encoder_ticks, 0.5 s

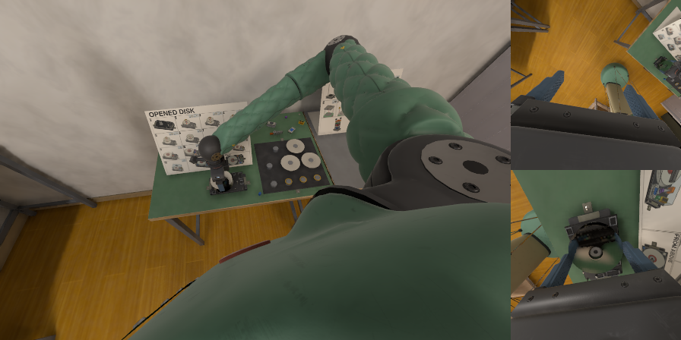R joints 78 42 -114 124 -117 69 22, 532 -115 68, 0 0 -100, 92 -39 0, 94. L joints 160 78 -134 118 113 -106 38, 548 500 642, 0 0 -100, 0 -100 0, 110. Torso joints 871. Base. Head -32 58. Camera 121 -33 770, 45 -28 -85, -52 -85 1
2935,2523,749,3457,715,2838,2296,94,3866,2930,528,3391,3334,841,2485,110,871,0,0,2048,1689,2705

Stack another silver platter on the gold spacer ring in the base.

2927,2523,746,3451,706,2833,2294,84,3866,2930,528,3391,3334,841,2485,110,871,0,0,2048,1691,2704
